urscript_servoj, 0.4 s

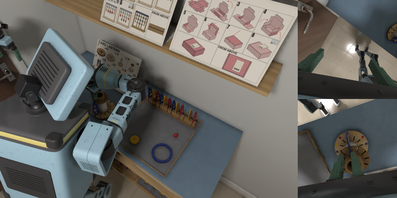R joints 109 13 -90 98 -90 90 -71, 434 5 192, 0 0 -100, 42 91 0, 18. L joints 167 66 -114 100 -63 115 -145, 377 414 463, 0 1 -100, 0 -100 -1, 110. Torso joints 463. Base. Camera -287 -538 1157, 63 17 -76, 26 -97 0
servoj([1.9081, 0.2297, -1.5783, 1.7054, -1.5737, 1.5629, -1.2344]) # right
rq_move(214) # right
servoj([2.9112, 1.1591, -1.9890, 1.7448, -1.1008, 2.0144, -2.5329]) # left
rq_move(0) # left
set_torso([0.463])
set_base([0.000, 0.000, 0.0000])

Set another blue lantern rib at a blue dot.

servoj([1.9401, 0.4155, -1.5816, 1.7830, -1.5465, 1.5667, -0.9036]) # right
set_base([0.000, 0.000, 0.0001])
